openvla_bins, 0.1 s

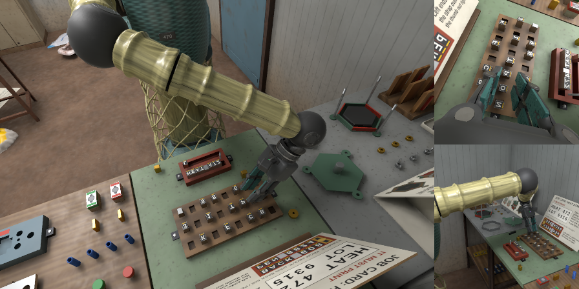R 103 132 666, -46 72 51, -38 -68 62, 30. Base. Camera 1529, -6 -65 -76

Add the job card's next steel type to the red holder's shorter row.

128 131 132 128 128 128 69 128 128 128
